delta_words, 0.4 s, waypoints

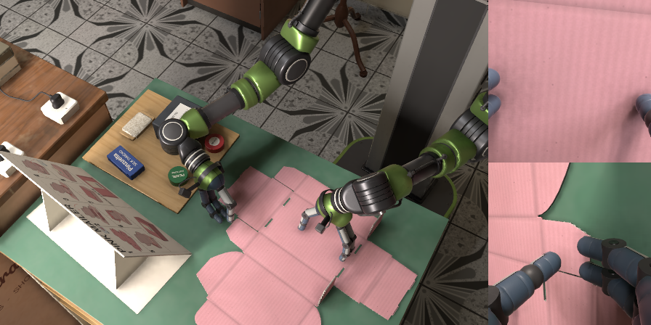R -91 1139 596, 33 79 -52, -67 58 46, 13, tips 0 -16 145, 12 15 147, -12 15 147. L 152 1169 541, -15 96 -22, -78 2 62, 110, tips 0 64 146, 12 -63 146, -12 -64 147. Base. Camera 1989, -3 83 55, 100 4 0

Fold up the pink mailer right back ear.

R left 1 down 11 near 1 tipaway 0t500500500i500500500m500500500 L right 2 down 17 tipaway 0 close 18t500489502i500509502m500510502 B500500500
